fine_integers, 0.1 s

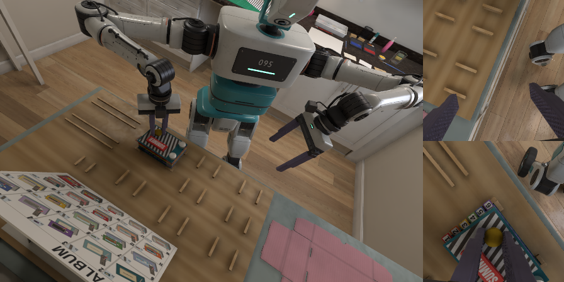R 278 -327 67, 1 0 -100, -24 97 0, 27. L 382 82 163, 0 -34 -94, -100 0 1, 109. Camera 754 -281 684, -59 20 -78, 3 97 23
27753,-32692,6713,-3740,31141,-10,2718,38159,8223,16290,20325,-20237,3557,10901

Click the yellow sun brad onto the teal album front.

27672,-32684,6876,-3748,31206,53,3718,38158,8222,16331,20322,-20242,3556,10901
